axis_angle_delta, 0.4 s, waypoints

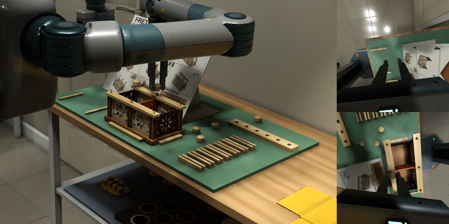R 526 -50 143, 0 0 -100, -94 33 0, 24. L 516 265 165, 0 0 -100, 100 -1 0, 36. Camera -596 -1293 747, 64 67 -38, 74 -67 5

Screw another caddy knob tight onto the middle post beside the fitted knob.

right position: 0.1 -0.2 -0.5; gripper: 0.1
left position: 0.0 -0.1 0.1; rotation: 0.43 -0.10 -0.90 0.1
